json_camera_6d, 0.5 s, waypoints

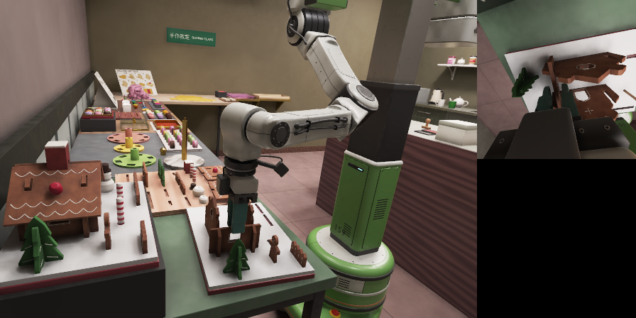R -6 142 644, -7 95 30, -30 -31 90, 21. Base. Camera 404, 7 -95 -31
{"arm": {"position": [-0.006, 0.142, 0.644], "rotation": [-0.950, 0.026, -0.311, -0.304, -0.311, 0.901], "gripper": 0.021}, "base": [0.000, 0.000, 0.000]}

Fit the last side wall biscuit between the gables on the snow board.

{"arm": {"position": [-0.042, 0.052, 0.665], "rotation": [-0.991, -0.036, -0.130, -0.112, -0.315, 0.942], "gripper": 0.021}, "base": [0.000, 0.000, 0.000]}
